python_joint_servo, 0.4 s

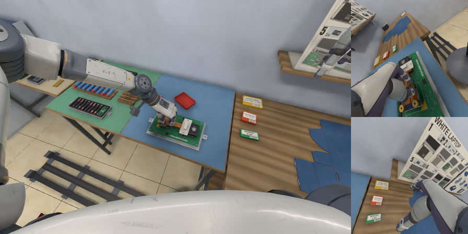R joints 133 82 -97 121 -106 115 -103, 410 -450 366, 0 0 -100, 62 -79 0, 96, tips 15 -12 123, 21 106 124, 4 106 125, -13 107 122, -28 104 102. L joints 108 18 -135 97 -24 31 99, 456 0 61, 0 0 -100, 31 95 0, 3, tips 15 -33 124, 16 -58 126, 7 -45 63, -10 -43 56, -22 -42 51. Torso joints 686. Base. Head -5 54. Camera 123 -6 568, 59 -5 -81, -9 -100 0
right.servo_j([2.325, 1.439, -1.697, 2.107, -1.855, 1.999, -1.793])
right.gripper.move(0.096)
right.move_thumb(0.015, -0.012, 0.123)
right.move_index(0.021, 0.106, 0.124)
right.move_middle(0.004, 0.106, 0.125)
right.move_ring(-0.013, 0.107, 0.122)
right.move_little(-0.028, 0.104, 0.102)
left.servo_j([1.887, 0.312, -2.352, 1.698, -0.416, 0.548, 1.735])
left.gripper.move(0.003)
left.move_thumb(0.015, -0.033, 0.124)
left.move_index(0.016, -0.058, 0.126)
left.move_middle(0.007, -0.045, 0.063)
left.move_ring(-0.010, -0.043, 0.056)
left.move_little(-0.022, -0.042, 0.051)
torso.move(0.686)
base.move(0.000, 0.000, 0.000)
head.move(-0.089, 0.941)

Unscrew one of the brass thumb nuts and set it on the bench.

right.servo_j([2.325, 1.435, -1.697, 2.108, -1.853, 2.002, -1.788])
left.servo_j([2.044, 0.250, -2.543, 1.924, -0.272, 0.041, 2.093])
left.gripper.move(0.000)
left.move_thumb(0.017, -0.042, 0.122)
left.move_index(0.017, -0.048, 0.122)
left.move_ring(-0.010, -0.044, 0.055)
left.move_little(-0.021, -0.041, 0.052)
